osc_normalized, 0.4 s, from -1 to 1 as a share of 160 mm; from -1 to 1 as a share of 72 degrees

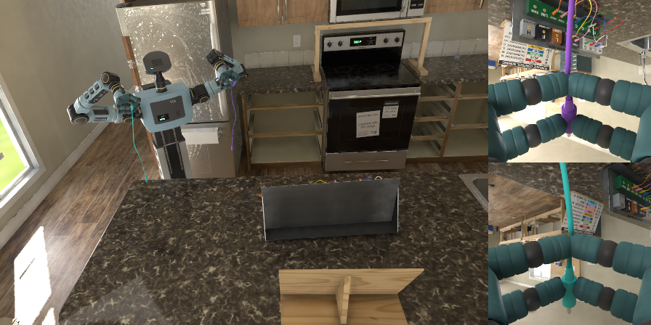R 461 -234 485, 79 21 -58, -26 97 0, 0, tips 19 -4 108, 19 6 108, -19 9 107, -19 -10 107. L 461 305 482, 81 13 -57, -17 99 -1, 0, tips 19 4 107, 19 -6 107, -19 -9 108, -19 9 107. Base. Camera 2109 -387 1146, -77 33 -54, 44 89 -8

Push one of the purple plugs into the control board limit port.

[-0.001, 0.002, 0.001, 0.000, 0.000, 0.000, 0.99, 0.000, 0.000, 0.000, 0.000, 0.000, 0.000, 0.000, 0.000, 0.000, 0.000, 0.000, 0.000, -0.001, 0.002, 0.000, 0.000, 0.000, 0.000, 1.00, 0.000, 0.000, 0.000, 0.000, 0.000, 0.000, 0.000, 0.000, 0.000, 0.000, 0.000, 0.000, 0.029, 0.111, -0.018]
